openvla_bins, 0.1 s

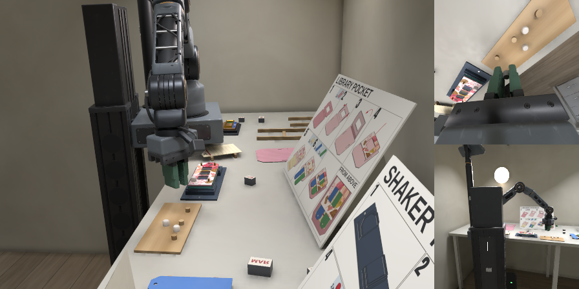R -87 75 854, 6 96 28, -71 23 -66, 13. Base. Camera 401, -5 -96 -28

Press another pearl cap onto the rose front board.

136 124 145 127 116 125 0 128 128 128
